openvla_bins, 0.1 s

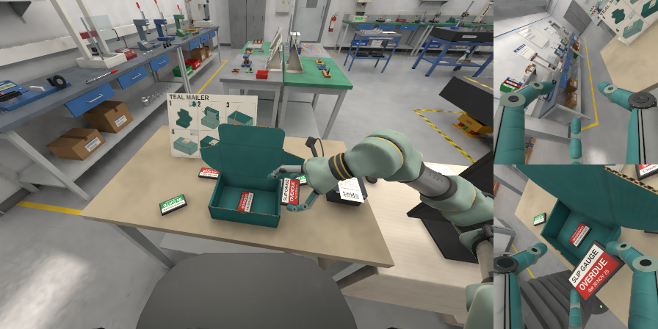R 115 64 494, -61 36 71, 76 52 39, 102, tips 0 -57 147, 52 29 146, -52 29 146. L -597 90 247, -15 -56 82, 92 23 33, 77, tips 0 47 147, 40 -23 147, -41 -23 147. Base. Head 0 45. Camera 579, 0 -71 -71

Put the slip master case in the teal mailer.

112 127 137 128 128 127 156 128 128 128 128 128 128 129 127 128 128 128 128 128 128 128 140 128 128 128 128 128 128 128 128 128 128 128 128 128 128
